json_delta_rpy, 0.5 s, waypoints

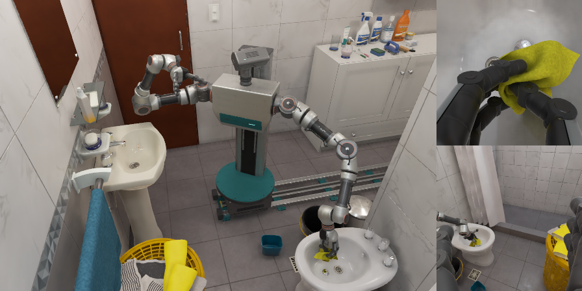R 409 -148 1178, 54 83 -17, 84 -54 6, 126, tips 0 -75 145, 23 74 147, 0 74 147, -23 74 147. L 479 641 382, 30 27 -92, -3 -95 -30, 1, tips 0 7 143, 23 9 142, 0 -12 149, -23 4 143. Base. Camera 1517 501 1815, -71 -33 -62, -40 92 -3

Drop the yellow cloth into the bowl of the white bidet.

{"right": {"position": {"x": -0.1, "y": -0.1, "z": 0.0}}, "left": {"position": {"x": 0.1, "y": -0.2, "z": 0.3}, "grip": 0.48, "thumb": {"thumb_x": 0.0, "thumb_y": 35.6, "thumb_z": 2.2}, "index": {"index_x": 0.0, "index_y": -47.3, "index_z": 5.3}, "middle": {"middle_x": 0.0, "middle_y": -28.8, "middle_z": -1.7}, "ring": {"ring_x": 0.0, "ring_y": -41.8, "ring_z": 4.5}}}
